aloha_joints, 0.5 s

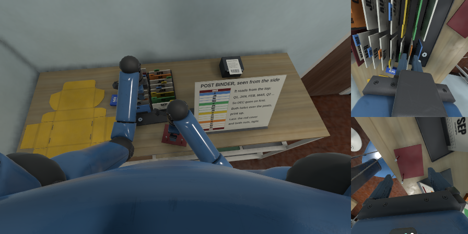R joints -39 -1 117 0 -112 139, 349 3 126, 5 4 -100, 98 -17 4, 94. L joints -5 16 98 0 -113 -76, 525 174 143, 3 0 -100, -99 -15 -3, 17. Torso joints 743. Base. Head 0 66. Camera 90 0 845, 41 0 -91, 0 -100 0
[-0.095, 0.280, 1.719, -0.004, -1.972, -1.330, 0.18, -0.684, -0.020, 2.046, -0.001, -1.959, 2.424, 1.00, 0.743, 0.000, 0.000, 0.000, 0.000, 1.151]

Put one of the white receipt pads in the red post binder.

[-0.096, 0.266, 1.697, -0.004, -1.935, -1.327, 0.18, -0.683, -0.021, 2.047, -0.001, -1.959, 2.423, 1.00, 0.742, 0.000, 0.000, 0.000, 0.000, 1.151]
